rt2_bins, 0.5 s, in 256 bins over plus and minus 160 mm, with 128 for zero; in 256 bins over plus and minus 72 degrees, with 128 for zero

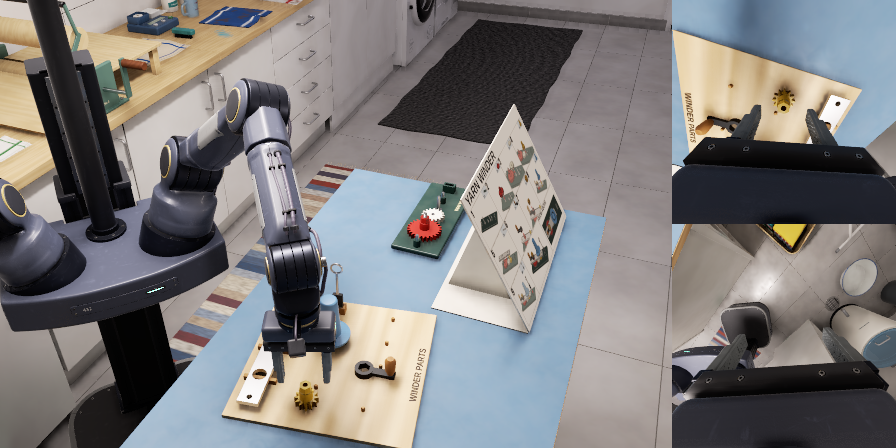R 374 -425 1168, 0 0 -100, 0 -100 0, 110. L 598 228 935, 0 0 -100, -46 -89 -1, 64. Base. Camera 1341 -19 1768, -76 32 -57, 41 91 -4

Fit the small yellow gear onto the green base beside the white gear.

0 128 128 128 128 128 128 0 128 129 109 128 128 128 106 128 128 128
